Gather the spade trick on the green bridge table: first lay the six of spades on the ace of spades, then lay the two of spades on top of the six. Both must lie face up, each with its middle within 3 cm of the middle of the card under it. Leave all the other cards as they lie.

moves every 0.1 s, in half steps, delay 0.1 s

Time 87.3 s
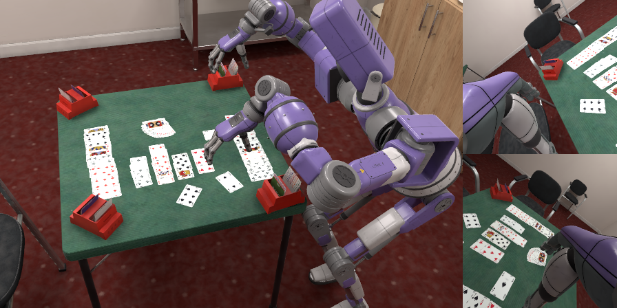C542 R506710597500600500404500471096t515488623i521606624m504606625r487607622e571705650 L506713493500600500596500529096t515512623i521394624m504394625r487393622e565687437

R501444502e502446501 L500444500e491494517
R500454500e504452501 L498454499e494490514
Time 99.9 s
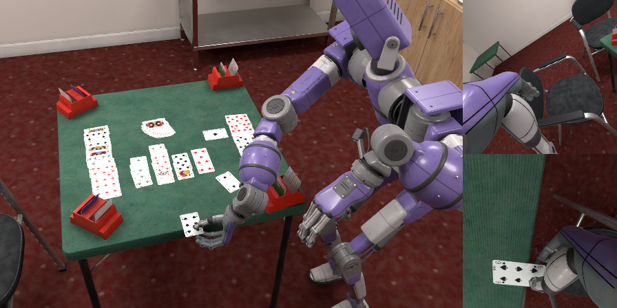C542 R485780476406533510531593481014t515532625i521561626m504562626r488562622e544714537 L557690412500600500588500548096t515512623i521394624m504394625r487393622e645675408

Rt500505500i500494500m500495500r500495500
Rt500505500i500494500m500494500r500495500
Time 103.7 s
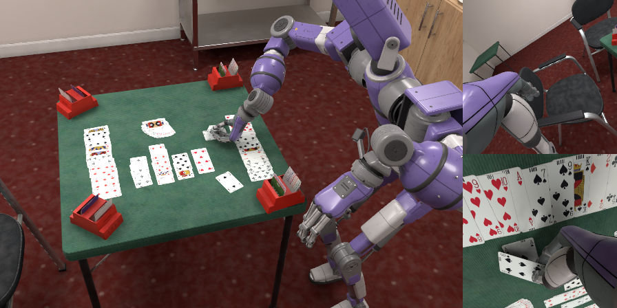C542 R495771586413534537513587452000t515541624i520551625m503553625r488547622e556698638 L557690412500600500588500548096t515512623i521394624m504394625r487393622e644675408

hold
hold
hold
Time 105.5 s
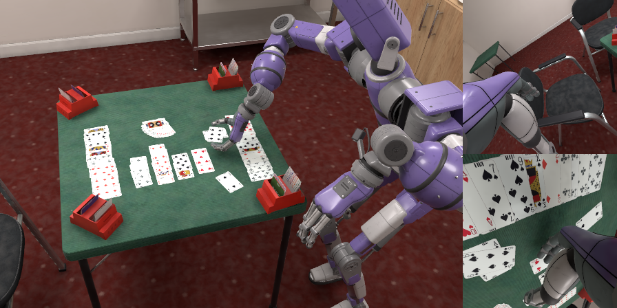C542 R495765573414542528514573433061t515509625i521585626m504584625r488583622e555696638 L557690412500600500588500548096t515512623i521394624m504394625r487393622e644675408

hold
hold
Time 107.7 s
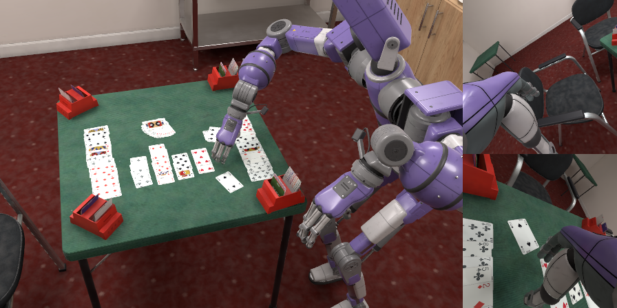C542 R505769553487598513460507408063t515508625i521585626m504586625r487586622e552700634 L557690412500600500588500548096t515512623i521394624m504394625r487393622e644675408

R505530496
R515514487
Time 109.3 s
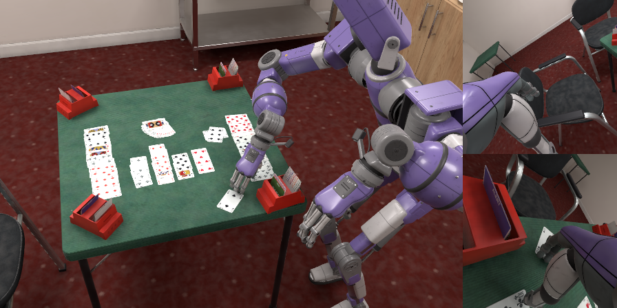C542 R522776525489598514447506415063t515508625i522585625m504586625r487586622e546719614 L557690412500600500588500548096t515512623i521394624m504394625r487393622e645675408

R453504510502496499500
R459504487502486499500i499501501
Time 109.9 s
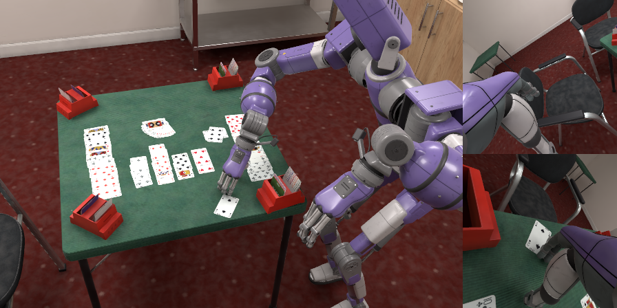C542 R511776522487598513458506410063t515508625i521585626m504586625r487586622e541716610 L557690412500600500588500548096t515512623i521394624m504394625r487393622e645675408

R480506456
R488506466i501505499
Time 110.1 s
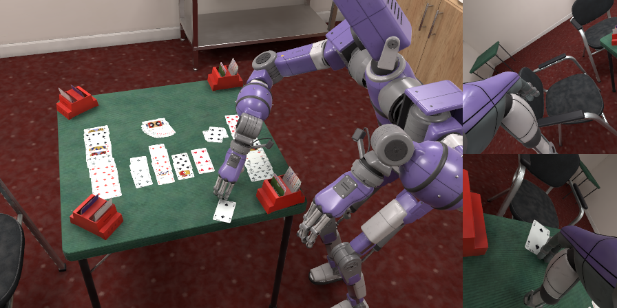C542 R508776517487598513460506408062t515508625i520584626m504586625r487586622e539716605 L557690412500600500588500548096t515512623i521394624m504394625r487393622e645675408

R494506481i501506499
hold
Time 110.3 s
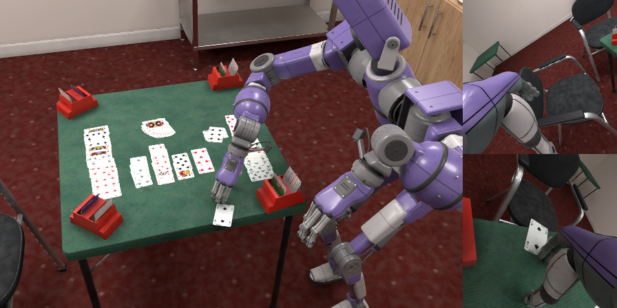C542 R506776513487598513460506408062t515508625i520584626m504586625r487586622e537716602 L557690412500600500588500548096t515512623i521394624m504394625r487393622e644675408

Ri502506500
hold
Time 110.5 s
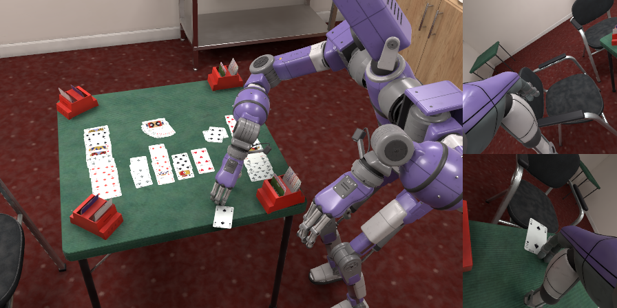C542 R506777512487598513460506408063t515508625i520585625m504586625r487586622e537717601 L557690412500600500588500548096t515512623i521394624m504394625r487393622e644675408

R499500502t500502500i501498501m500497500r500497500
R498486507t500507500i500491500m500492500r500492500
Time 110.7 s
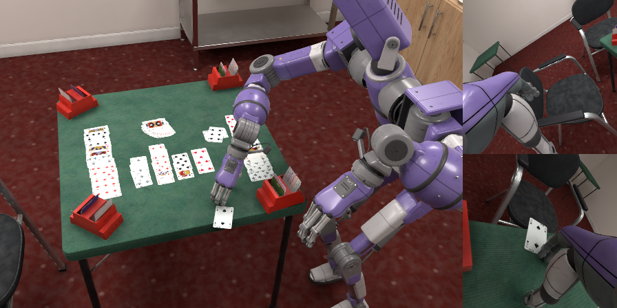C542 R506776512487598513460506408063t515508625i521586625m504586625r487586622e537717601 L557690412500600500588500548096t515512623i521394624m504394625r487393622e644675408

R498464509505496503500t500511500i500488500m500488500r500488500
R503438497517480516500t500511500i500489500m500488500r500488500
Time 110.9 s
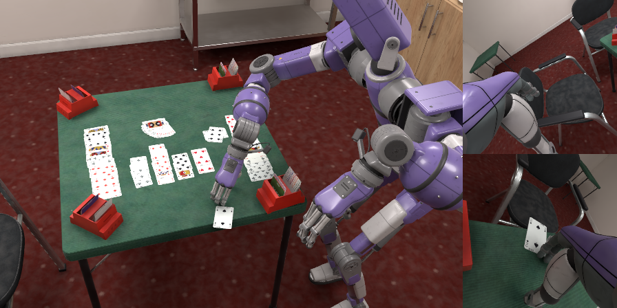C542 R506776513487598513460507409059t515509625i521584626m504583625r488583622e537716601 L557690412500600500588500548096t515512623i521394624m504394625r487393622e644675408

R511426482531460528500t500510500i500490500m500490500r500493500
R522432462547440538500t500508500i500495500m500495500r500494500
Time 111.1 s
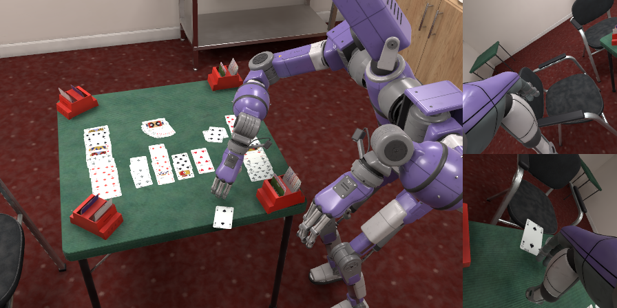C542 R506770513482597517465509407043t515517625i521576625m504575625r487575622e535713601 L557690412500600500588500548096t515512623i521394624m504394625r487393622e644675408

R528452454558430541500t500503500i500496500m500497500e458446408
R533472444566422539500i500499500
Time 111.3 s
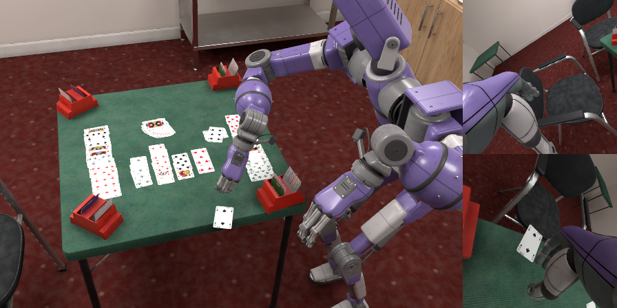C542 R507762510466590526482520404033t515522625i521570625m504570625r488572622e531709595 L557690412500600500588500548096t515512623i521394624m504394625r487393622e644675408

R533488442569420534500t500504499i500496500m500498500
R535506442566420526500t500502500i500499500m500499500
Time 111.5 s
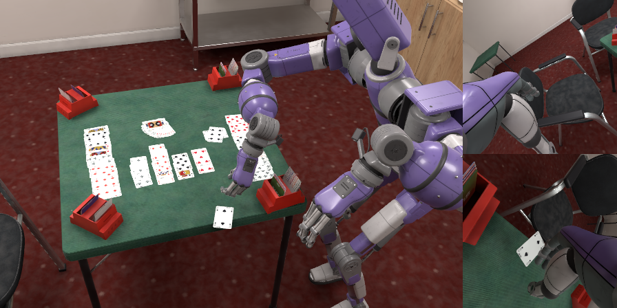C542 R510758505445576533504542409031t515523625i521570625m504569625r488569622e527703584 L557690412500600500588500548096t515512623i521394624m504394625r487393622e644675408

R535520442566418518500
R534538440566418511500m500501500
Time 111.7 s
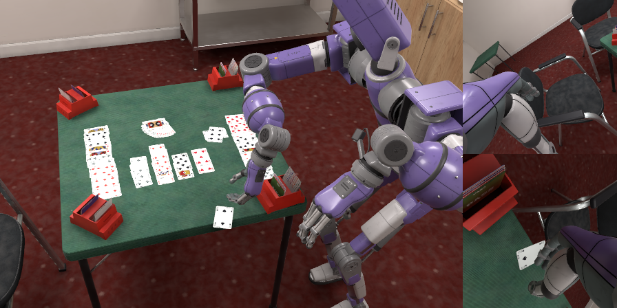C542 R512758499428562531522563426027t515525624i521568625m504568625r488569622e526700571 L557690412500600500588500548096t515512623i521394624m504394625r487393622e644675408

R530554441561424507500
R526572448545440503500
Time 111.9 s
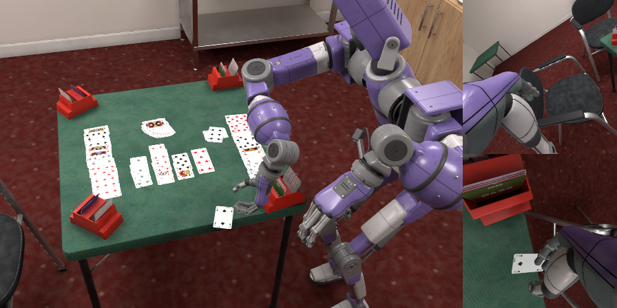C542 R515760494420554525534576445028t515525625i521568625m504568625r488569622e528698559 L557690412500600500588500548096t515512623i521394624m504394625r487393622e644675408

R521582460529460500500e538550445
R514574477514480498500e534564475
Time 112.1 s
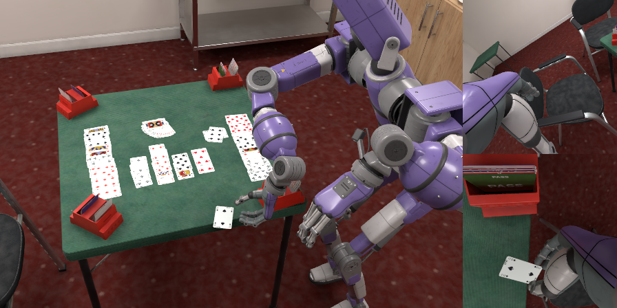C542 R518768486413547512544587477029t515525625i521568625m504569625r488569622e531700550 L557690412500600500588500548096t515512623i521394624m504394625r487393622e644675408

R505554490e526558496
R501530498
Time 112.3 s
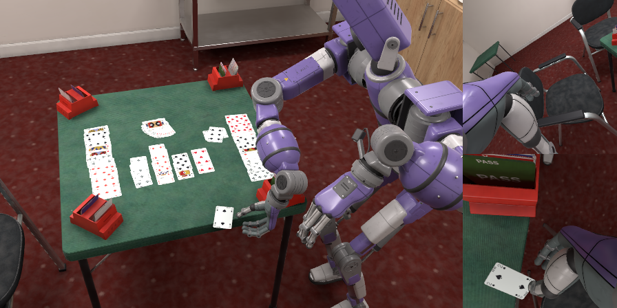C542 R519775483412547508546588486029t515525625i521568625m504569625r488569622e535706546 L557690412500600500588500548096t515512623i521394624m504394625r487393622e644675408

hold
hold
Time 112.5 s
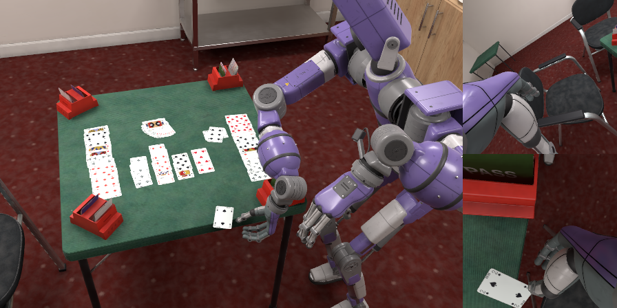C542 R520780483412548507547588487029t515525625i521569625m504569625r488569622e537710546 L557690412500600500588500548096t515512623i521394624m504394625r487393622e644675408

hold
R471500502t500504500i500497500m500497500r500496500e500512515
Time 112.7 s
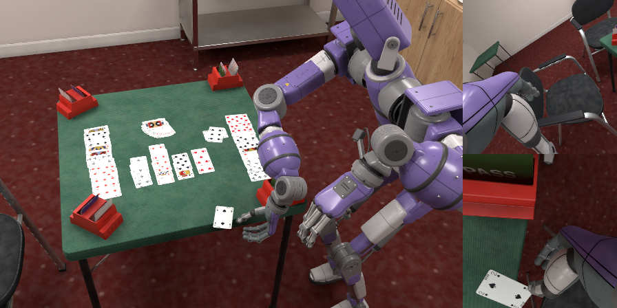C542 R520780483412548507546588487029t515525625i521569625m504569625r488569622e537710546 L557690412500600500588500548096t515512623i521394624m504394625r487393622e645675408

R445500506500498500500t500506500i500495500m500495500r500494500e498514520
R438502508t500506500i500495500m500495500r500494500
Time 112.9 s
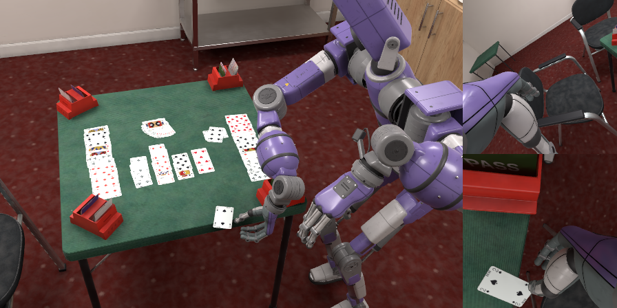C542 R518780483412548507546587486028t515526625i521568625m504569625r488569622e537711547 L557690412500600500588500548096t515512623i521394624m504394625r487393622e644675408

R453500504t500505500i500495500m500495500r500494500
R471498502t500505500i500495500m500495500r500494500
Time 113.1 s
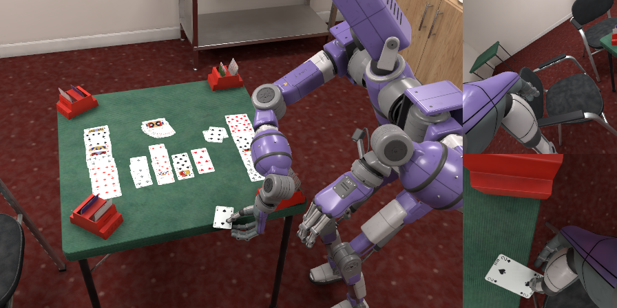C542 R511780484412548507547587487020t515530625i521564625m504565625r488564622e536712549 L557690412500600500588500548096t515512623i521394624m504394625r487393622e645675408

Rt500505500i500495500m500495500r500494500
Rt500505500i500494500m500495500r500494499
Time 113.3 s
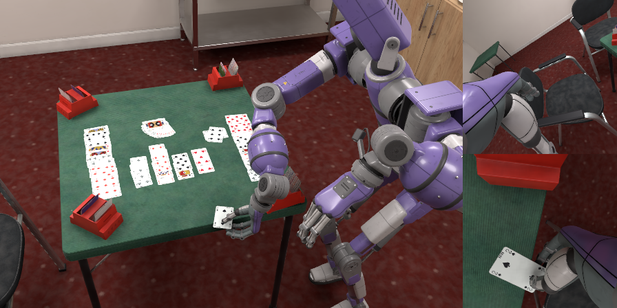C542 R508780484412548506547587487013t515533625i521561626m504561625r487560622e536712549 L557690412500600500588500548096t515512623i521394624m504394625r487393622e644675408

Rt500505500i500494500m500495500r500494499
R500500500t500505500i500494500m500495500r500494500
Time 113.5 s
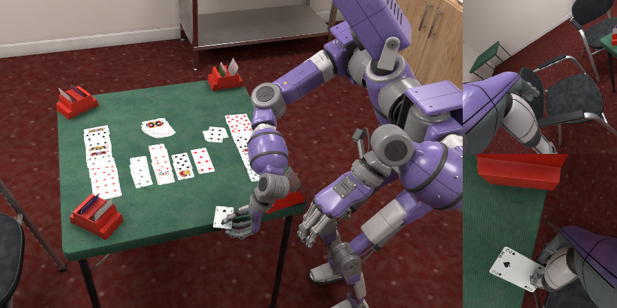C542 R508780484412548506547587487008t515536625i521558626m504559625r487557622e536711549 L557690412500600500588500548096t515512623i521394624m504394625r487393622e644675408

R500498500t500506500i500494500m500495500r500496500
R500488500m500495500
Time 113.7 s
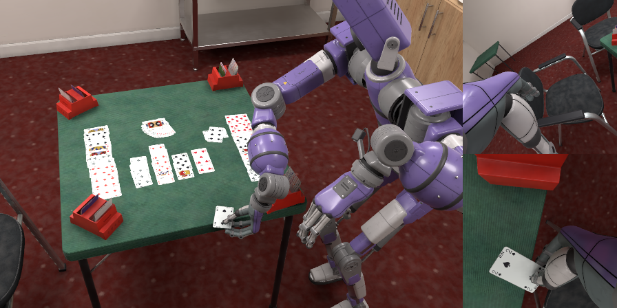C542 R508780484412548506547588487002t515538625i521555626m504556626r487553621e536711549 L557690412500600500588500548096t515512623i521394624m504394625r487393622e644675408

R500476500t500505498i500497498m500499499r500497500
R499464502t501509496i499495497m500499498r500497500
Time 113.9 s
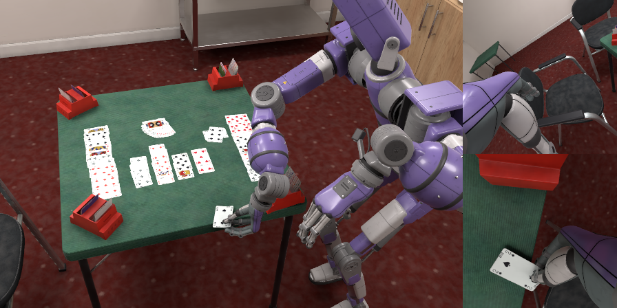C542 R508778484412548506547588487000t515540625i521553626m504553626r487551622e536711550 L557690412500600500588500548096t515512623i521394624m504394625r487393622e644675408

R497458505t501513495i499494497m500499498
R495456512m500497499
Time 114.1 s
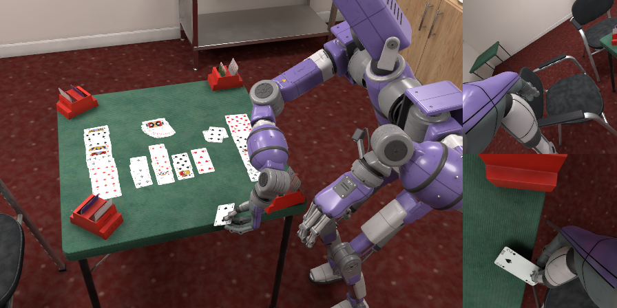C542 R508776484412548506547587487000t515541625i521552625m504554625r487550622e535709550 L557690412500600500588500548096t515512623i521394624m504394625r487393622e644675408

R494462516t501510497m500497499
R495478512i500493497
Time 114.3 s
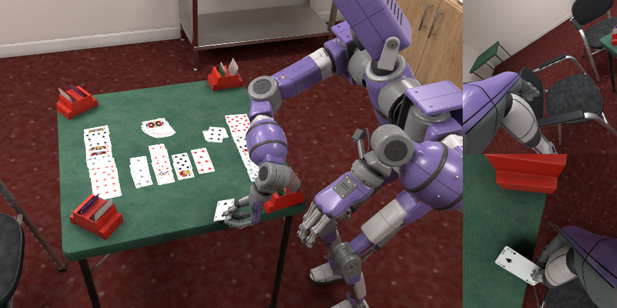C542 R507770486412548506547587487000t515542624i521553626m504554625r487548622e533707552 L557690412500600500588500548096t515512623i521394624m504394625r487393622e644675408

R497492505
hold
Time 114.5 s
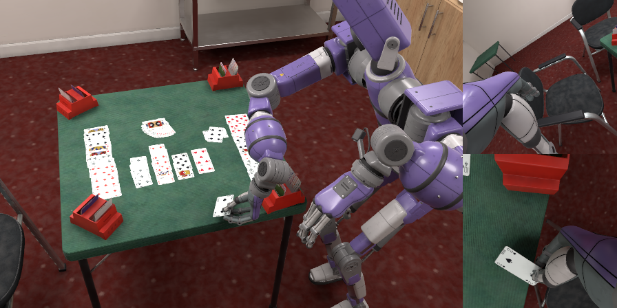C542 R507768487412548506547587487000t515542624i521552625m504554625r487548622e532706554 L557690412500600500588500548096t515512623i521394624m504394625r487393622e644675408

hold
R500472515497506503500
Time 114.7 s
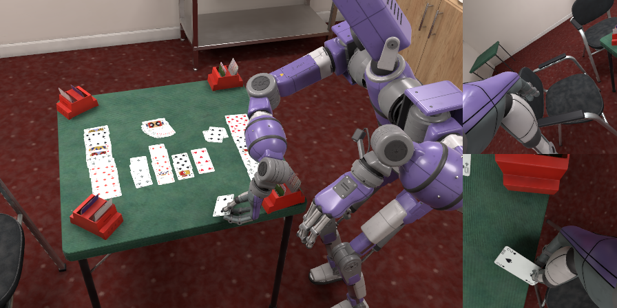C542 R507768487412548506547587487000t515542624i521552625m504554625r487548622e532706554 L557690412500600500588500548096t515512623i521394624m504394625r487393622e644675408

R496442535495512506500
R490430570492516509500
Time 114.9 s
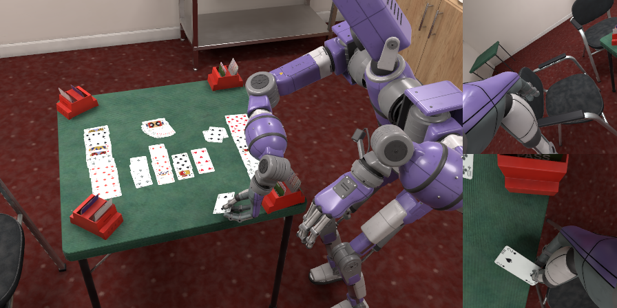C542 R507764489412547508545588485000t515542624i521552625m504554625r487548622e531705555 L557690412500600500588500548096t515512623i521394624m504394625r487393622e644675408

R485436603490520509500
R483450624491522511500e478472615
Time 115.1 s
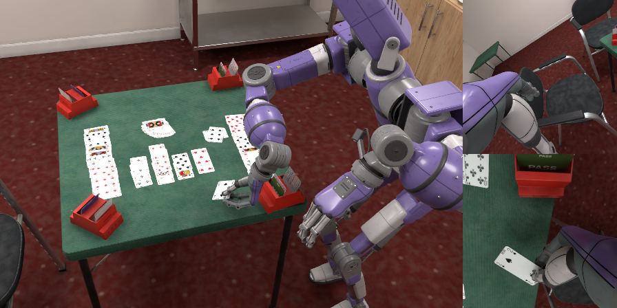C542 R506757497411544512541589479000t515542624i521552625m504554625r487548622e528702561 L557690412500600500588500548096t515512623i521394624m504394625r487393622e644675408

R481462631491522511500e489474622
R481472639491522511500
